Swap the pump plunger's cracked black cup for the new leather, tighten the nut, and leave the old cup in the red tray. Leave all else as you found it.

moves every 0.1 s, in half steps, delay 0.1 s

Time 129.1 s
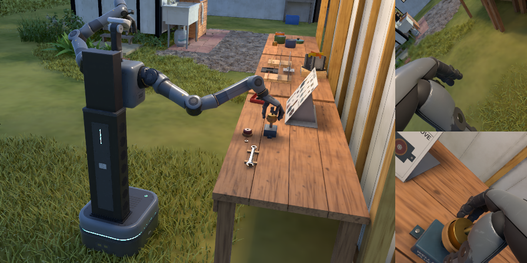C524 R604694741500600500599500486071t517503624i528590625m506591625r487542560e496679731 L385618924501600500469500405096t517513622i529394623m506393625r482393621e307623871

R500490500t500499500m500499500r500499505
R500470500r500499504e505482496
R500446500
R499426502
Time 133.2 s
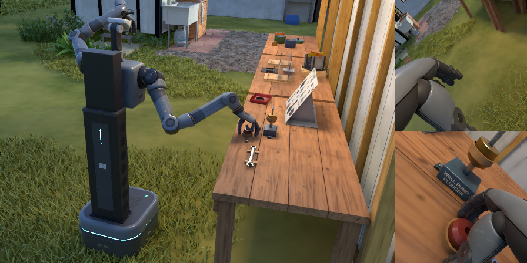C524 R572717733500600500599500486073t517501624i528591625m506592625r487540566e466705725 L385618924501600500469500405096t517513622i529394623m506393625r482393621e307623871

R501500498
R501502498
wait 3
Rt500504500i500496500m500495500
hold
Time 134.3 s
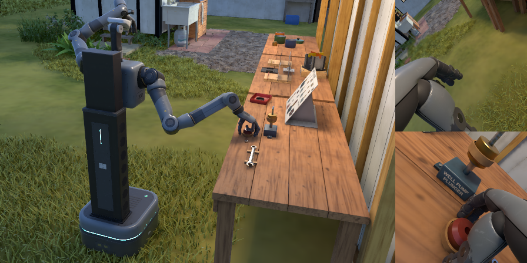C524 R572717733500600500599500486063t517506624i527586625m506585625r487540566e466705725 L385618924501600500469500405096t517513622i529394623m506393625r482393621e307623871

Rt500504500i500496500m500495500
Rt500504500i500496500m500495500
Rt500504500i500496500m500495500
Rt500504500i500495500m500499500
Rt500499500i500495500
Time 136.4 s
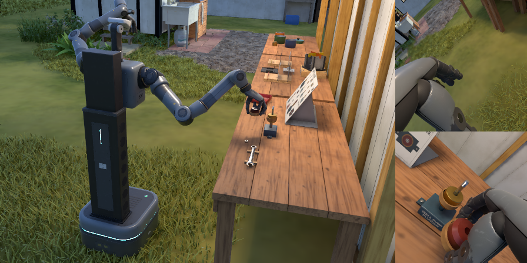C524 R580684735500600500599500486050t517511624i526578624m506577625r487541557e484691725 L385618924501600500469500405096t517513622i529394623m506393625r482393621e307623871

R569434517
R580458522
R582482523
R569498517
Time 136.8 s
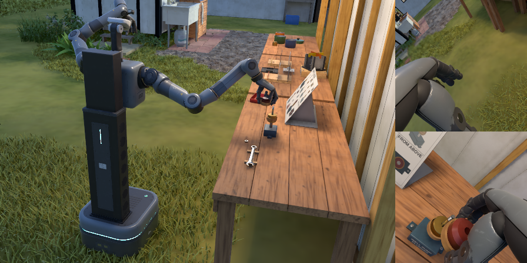C524 R596671739499600500599501486050t517511624i526578624m506577625r486543556e496675729 L385618924501600500469500405096t517513622i529394623m506393625r482393621e307623871

R548504510
R526502504
R509500501
hold
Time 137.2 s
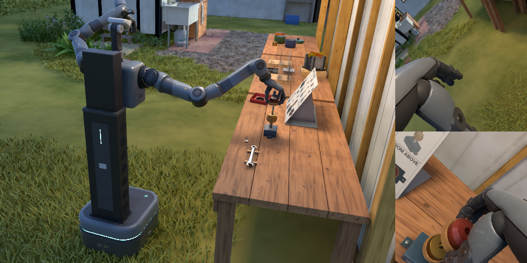C524 R605672740500600500599500485050t517511624i526578624m506577625r486543556e502667735 L385618924501600500469500405096t517513622i529394623m506393625r482393621e307623871

hold
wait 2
R497496501
R496496502
hold
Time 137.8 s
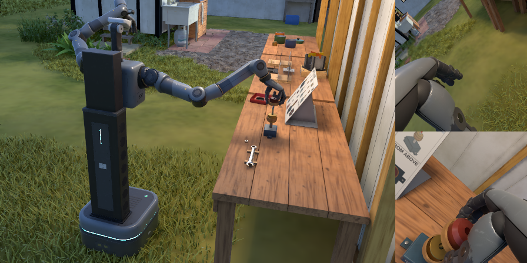C524 R605672740500600500599500485050t517511624i526578624m506577625r486543556e502667735 L385618924501600500469500405096t517513622i529394623m506393625r482393621e307623871

R497496501500498500500
hold
hold
hold
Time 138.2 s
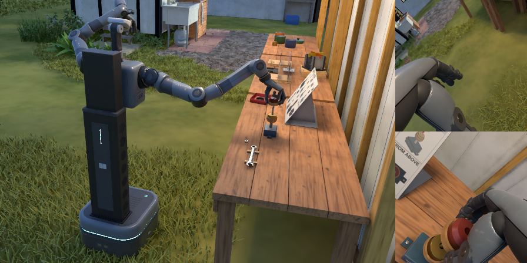C524 R605672741500600500599500486050t517511624i526578624m506577625r486543556e502668735 L385618924501600500469500405096t517513622i529394623m506393625r482393621e307623871

R498500499
R498504499
R498504499
R497502501
R497502501
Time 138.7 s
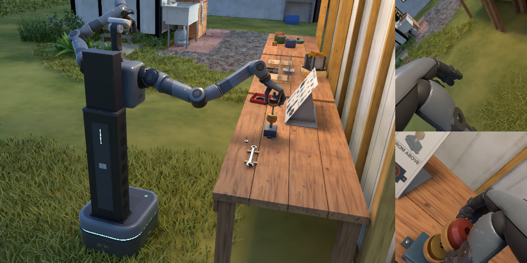C524 R605674740500600500599500486050t517511624i526578624m506577625r486543556e501668735 L385618924501600500469500405096t517513622i529394623m506393625r482393621e307623871

R497504501
R500506500
R500508500
R498510499
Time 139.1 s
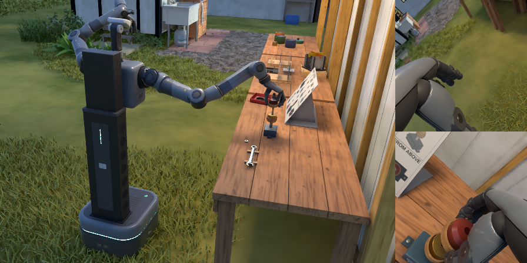C524 R605675741500600500599500486050t517511624i526578624m506577624r486543556e501669734 L385618924501600500469500405096t517513622i529394623m506393625r482393621e307623871

R498514499
R500498500
hold
hold
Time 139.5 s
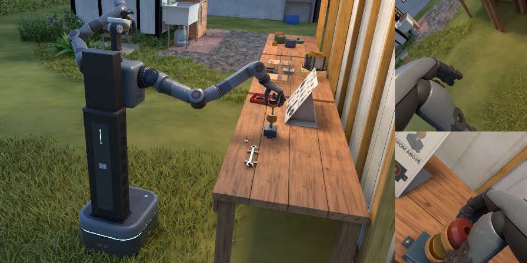C524 R604675741501600500599499486050t517511624i526578624m506577624r486543556e501670734 L384618924501600500469500405096t517513622i529394623m506393625r482393621e307623871

hold
hold
hold
R499498502
R501498503500502500500
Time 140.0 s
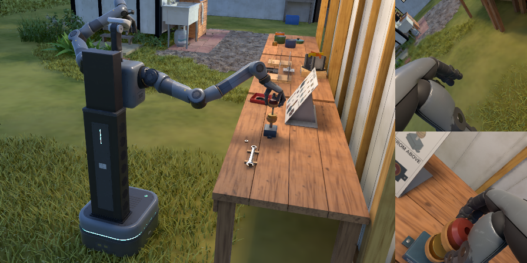C524 R605675741500600500599500486050t517511624i526578624m506577624r486543556e501669735 L385618924501600500469500405096t517513622i529394623m506393625r482393621e307623871

R497498501
R496498500
R498498496
R501498494
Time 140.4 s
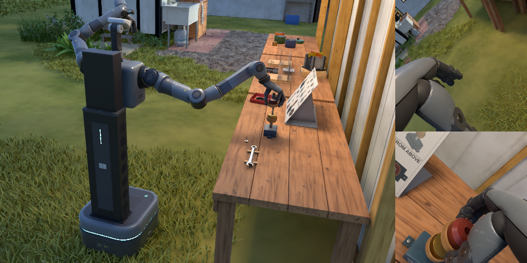C524 R604675741500600500599500485050t517511624i526578624m506577624r486543556e501670734 L385618924501600500469500405096t517513622i529394623m506393625r482393621e307623871

R504500498
R504500500
R502500504
R496498507
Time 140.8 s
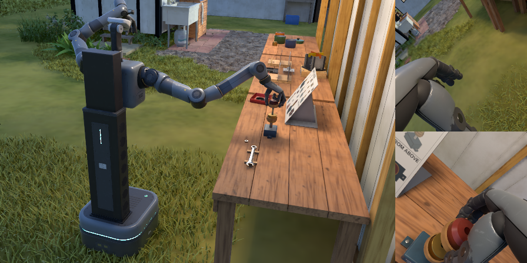C524 R605676740500600500599500485050t517511624i526578624m506577624r486543556e501669735 L385618924501600500469500405096t517513622i529394623m506393625r482393621e307623871

R495496504
R496498500
hold
hold
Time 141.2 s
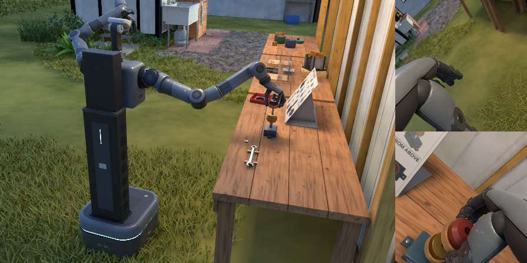C524 R605676740500600500599500485050t516512623i526578624m506578624r486543556e501670735 L385618924501600500469500405096t517513622i529394623m506393625r482393621e307623871

hold
hold
R496498502
R496500502
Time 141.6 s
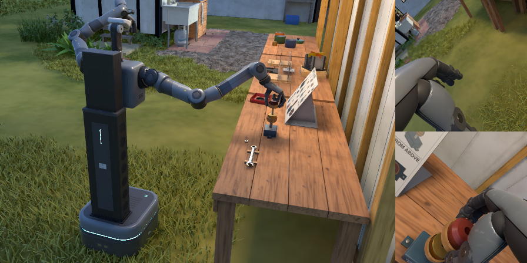C524 R605676740500600500599500485050t516511623i526578624m506578624r486543556e501670735 L385618924501600500469500405096t517513622i529394623m506393625r482393621e307623871

R496502502
hold
R496500502
hold
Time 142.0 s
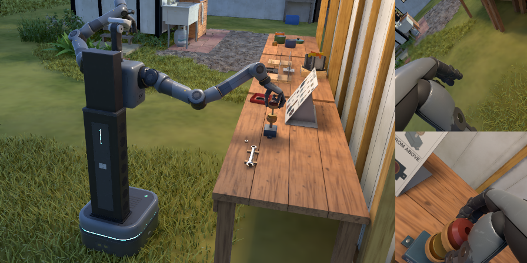C524 R605677740500600500599500485050t516512623i526578624m506578624r486543556e501670734 L385618924501600500469500405096t517513622i529394623m506393625r482393621e307623871

R496500502
hold
R496500502
hold
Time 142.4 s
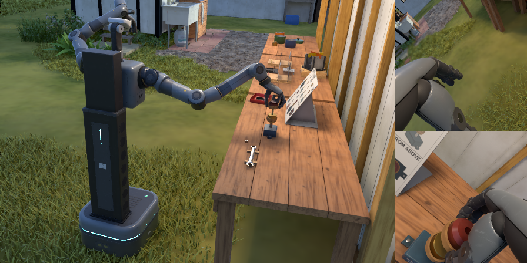C524 R605677740500600500599500485050t516512623i526578624m506578624r486543556e501671734 L385618924501600500469500405096t517513622i529394623m506393625r482393621e307623871

R496500502
hold
R496500502
hold
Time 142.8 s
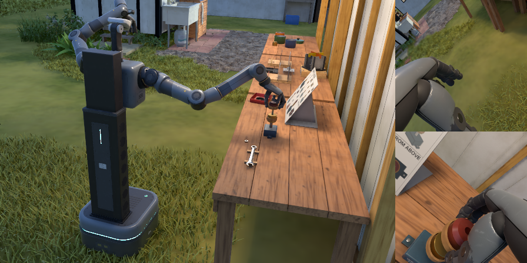C524 R605678740500600500599500485050t516512623i526578624m506578624r486543556e501671734 L385618924501600500469500405096t517513622i529394623m506393625r482393621e307623871

R496498502
R496498502
R496500502
hold
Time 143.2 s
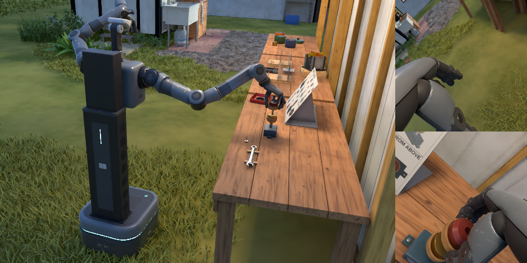C524 R605679740500600500599500485050t516512623i526578624m506578624r486543556e501671734 L385618924501600500469500405096t517513622i529394623m506393625r482393621e307623871

R496498502
R496498502
R496500502
hold
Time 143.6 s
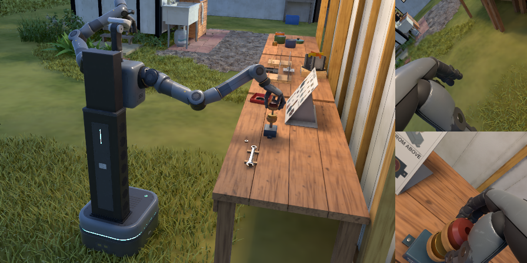C524 R605679740500600500599500485050t516512623i526578624m506578624r486543556e500672734 L385618924501600500469500405096t517513622i529394623m506393625r482393621e307623871

hold
R496500502
hold
R496502502
hold
R499502502
R499504502501500503500
hold
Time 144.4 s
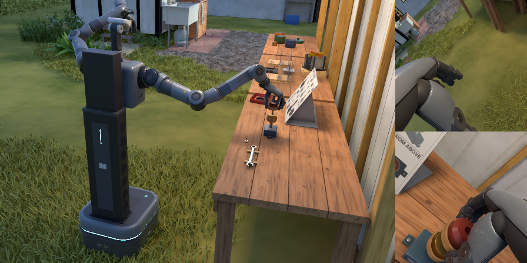C524 R605679740501600500599499485050t516512623i526578624m506578624r486543556e500672734 L385618924501600500469500405096t517513622i529394623m506393625r482393621e307623871

hold
R500502500
R500502500
hold
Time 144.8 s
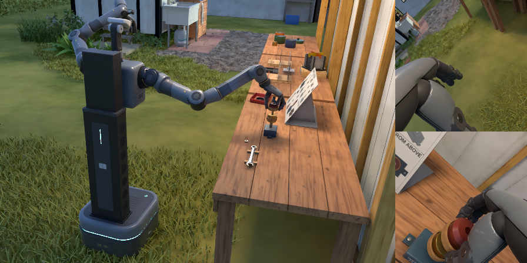C524 R605680740499600500599501485050t517512623i526578624m506578624r486543556e501672735 L385618924501600500469500405096t517513622i529394623m506393625r482393621e307623871

R497496501
R497500501
R498502499
R498502499
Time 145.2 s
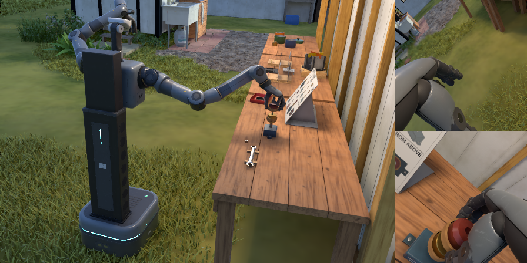C524 R605681740499600500599501485050t517512623i526578624m506578624r486543556e500672734 L385618924501600500469500405096t517513622i529394623m506393625r482393621e307623871

R497502501502500501500
R499502502
R500502500
R497502501
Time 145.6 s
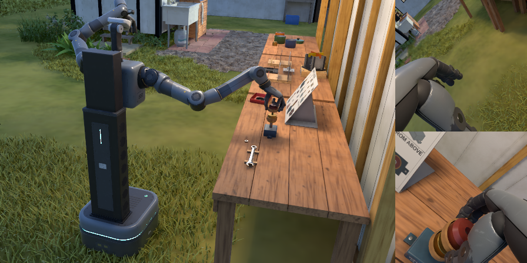C524 R605682740499600501599501485050t517512623i526578624m506578624r486543556e500673735 L385618924501600500469500405096t517513622i529394623m506393625r482393621e307623871

R497502501
R498502499
R498502499502500501500
R499500502
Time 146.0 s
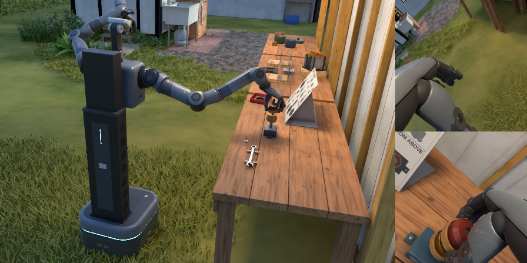C524 R605683740499600501599501485050t517512623i526578624m506578624r486543556e500673734 L385618924501600500469500405096t517513622i529394623m506393625r482393621e307623871

R499500502
R497500501
R497502501
R500502500501500503500
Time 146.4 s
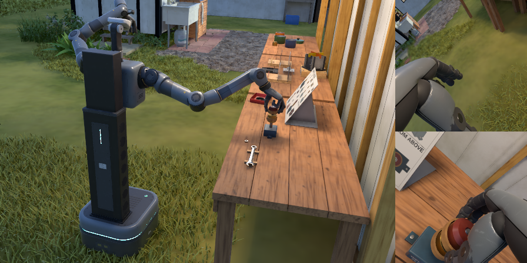C524 R605685740498600502599502485050t517512623i526578624m506578624r486543556e500674734 L385618924501600500469500405096t517513622i529394623m506393625r482393621e307623871

R499502502
R497500501
R497502501
R497502501
